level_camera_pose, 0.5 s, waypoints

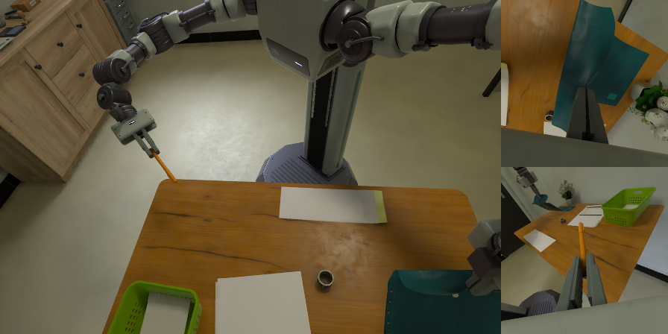R -331 545 475, 58 36 -73, -79 0 -62, 9. L 325 540 109, -1 99 -13, 3 -13 -99, 1. Camera 1450, -9 79 60, 99 12 0
R417636369558536427421500438009 L581635277499599487503487401001

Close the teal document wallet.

R417636369558536427421500438000 L580662291496600502502502400000
